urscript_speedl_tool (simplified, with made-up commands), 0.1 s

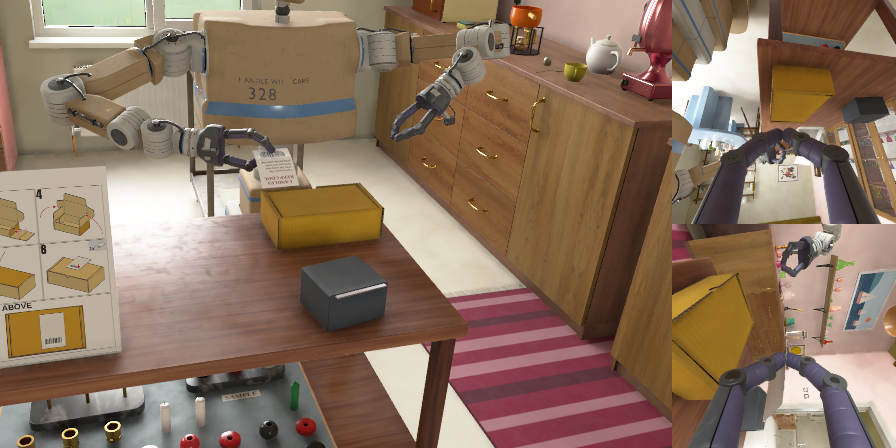R -110 511 1356, 100 5 -6, 4 -99 -13, 0, tips 0 -4 145, 0 7 145. L 177 506 1503, -67 64 -37, 49 0 -87, 0, tips 0 6 145, 0 -8 146. Base. Camera 1497, 3 44 90, 100 -6 0

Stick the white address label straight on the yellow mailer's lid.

right: speedl(in_tool([-0.002, -0.001, -0.005, 0.00, 0.00, 0.00]), a=5)
right: rq_move(255)
right: set_thumb([0.000, 0.000, 0.000])
right: set_index([0.000, 0.000, 0.000])
left: speedl(in_tool([-0.004, -0.001, 0.003, 0.00, 0.00, 0.00]), a=5)
left: rq_move(255)
left: set_thumb([0.000, 0.000, 0.000])
left: set_index([0.000, 0.000, 0.000])
set_base([0.015, -0.043, 0.08])
